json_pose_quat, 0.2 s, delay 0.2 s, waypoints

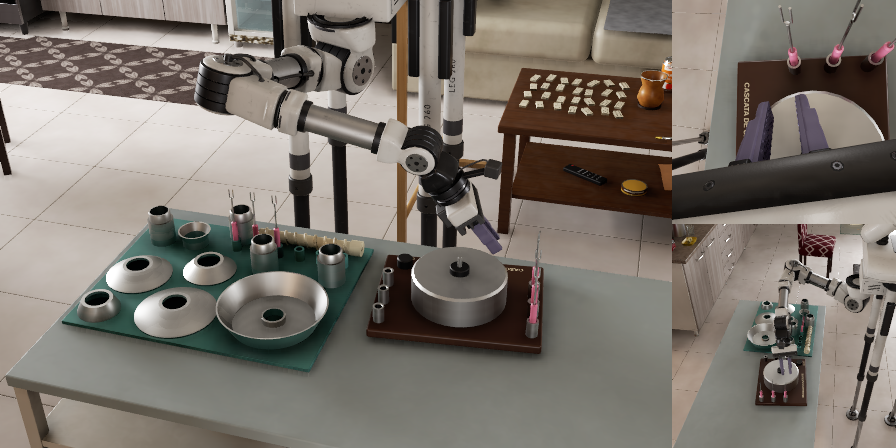R 542 372 132, -18 55 -82, 95 31 0, 24. Base. Camera 1915 576 1024, -80 -29 -53, -32 95 -4
{"arm": {"position": [0.542, 0.372, 0.132], "rotation": [0.244, -0.562, -0.770, -0.178], "gripper": 0.024}, "base": [0.000, 0.000, 0.000]}

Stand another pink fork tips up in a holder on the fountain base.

{"arm": {"position": [0.545, 0.268, 0.152], "rotation": [0.272, -0.433, -0.849, -0.137]}}
